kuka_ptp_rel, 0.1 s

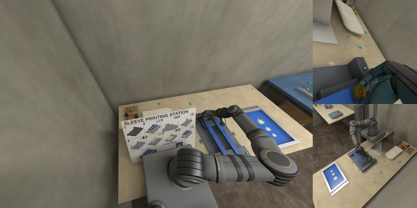R joints 113 77 72 97 -42 51 -69, 342 -316 56, 1 1 -100, 86 50 1, 17, tips 6 23 103, 18 52 105, 5 51 105. Torso joints 588. Base. Camera 14 140 736, 62 -14 -77, -22 -98 0

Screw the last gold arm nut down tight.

GRIP(1.7)
SET_thumb({thumb_x -3.4, thumb_y -9.2, thumb_z 9.1})
SET_index({index_x 0.0, index_y 6.6, index_z 3.8})
SET_middle({middle_x -0.7, middle_y 3.2, middle_z 1.3})
